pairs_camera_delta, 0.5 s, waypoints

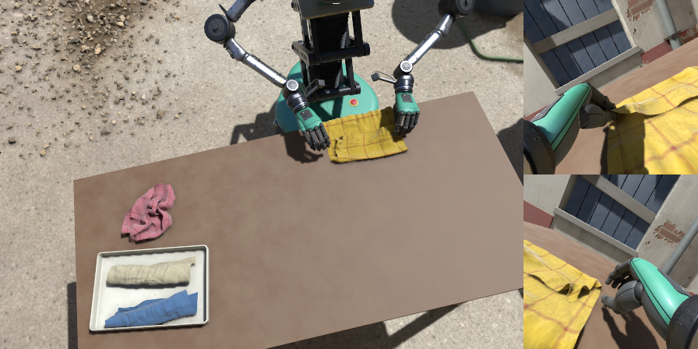R 218 -110 1484, 44 79 43, 17 40 -90, 22, tips 15 28 124, 21 65 125, 4 66 125, -13 66 121, -28 68 110. L 475 -149 1497, -9 90 43, -6 -43 90, 0, tips 16 -46 125, 23 -54 127, 4 -49 126, -13 -47 122, -28 -48 110. Base. Camera 2154, -7 -42 -91

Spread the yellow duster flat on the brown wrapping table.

R: position x=-4 y=-1 z=-2 rotation rx=+0.5 ry=-0.1 rz=+0.0 grip=-1 thumb thumb_x=+0 thumb_y=+0 thumb_z=+0 index index_x=+0 index_y=+0 index_z=+0 middle middle_x=+0 middle_y=+0 middle_z=+0 ring ring_x=+0 ring_y=-1 ring_z=+0 little little_x=+0 little_y=+0 little_z=+0 | L: grip=+1 thumb thumb_x=+1 thumb_y=-12 thumb_z=-4 index index_x=-3 index_y=+14 index_z=-5 middle middle_x=+0 middle_y=+4 middle_z=-2 little little_x=+0 little_y=-1 little_z=+0 | base forward=+0 left=+0 turn_left=+0.0
